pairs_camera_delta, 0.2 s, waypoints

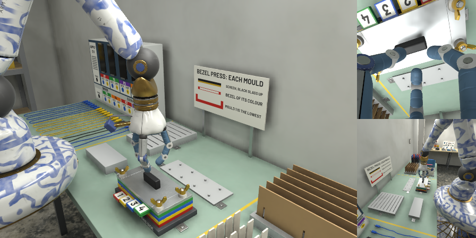R -73 111 707, 3 94 35, 19 -35 92, 32, tips 0 -25 146, 23 12 147, -18 11 145. Base. Camera 473, -2 -94 -35

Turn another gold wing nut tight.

position x=-14 y=-16 z=+45 rotation rx=-0.8 ry=-25.3 rz=-9.4 grip=+3 thumb thumb_x=+0 thumb_y=+0 thumb_z=+0 index index_x=-1 index_y=+1 index_z=+0 middle middle_x=-4 middle_y=+2 middle_z=+1 | base forward=+0 left=+0 turn_left=+0.0
